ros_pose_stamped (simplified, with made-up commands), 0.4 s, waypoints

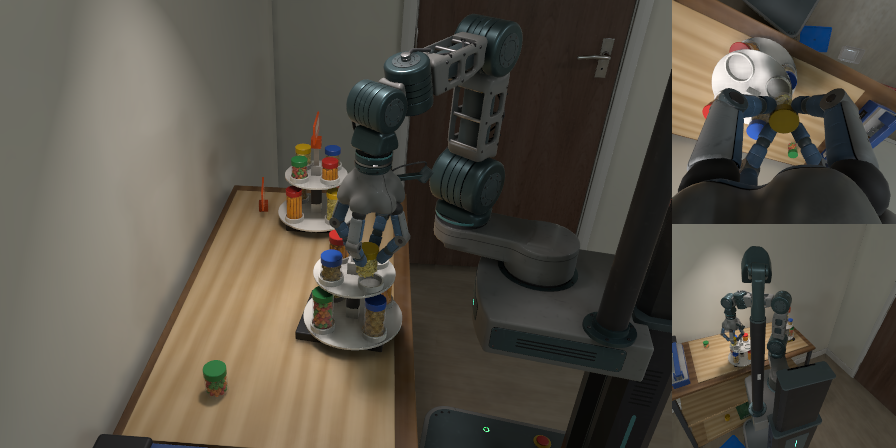R 370 221 230, 1 0 -100, 20 98 1, 34, tips 0 -27 156, 27 0 156, 0 26 157, -26 0 157. Base. Camera 200 1084 806, 22 -83 -51, -96 -26 2
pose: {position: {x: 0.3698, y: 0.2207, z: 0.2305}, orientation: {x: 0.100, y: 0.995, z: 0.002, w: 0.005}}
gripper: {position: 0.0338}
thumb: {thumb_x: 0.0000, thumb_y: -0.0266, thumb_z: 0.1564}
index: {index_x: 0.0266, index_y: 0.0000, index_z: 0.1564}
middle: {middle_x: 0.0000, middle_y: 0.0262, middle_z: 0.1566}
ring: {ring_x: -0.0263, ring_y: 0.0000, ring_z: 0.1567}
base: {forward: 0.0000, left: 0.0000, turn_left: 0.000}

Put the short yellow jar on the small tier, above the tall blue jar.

pose: {position: {x: 0.3640, y: 0.2036, z: 0.2158}, orientation: {x: 0.105, y: 0.994, z: -0.001, w: 0.001}}
gripper: {position: 0.0191}
thumb: {thumb_x: 0.0000, thumb_y: -0.0142, thumb_z: 0.1512}
index: {index_x: 0.0084, index_y: 0.0000, index_z: 0.1478}
middle: {middle_x: 0.0000, middle_y: 0.0067, middle_z: 0.1477}
ring: {ring_x: -0.0080, ring_y: 0.0000, ring_z: 0.1480}
base: {forward: 0.0000, left: 0.0000, turn_left: 0.001}
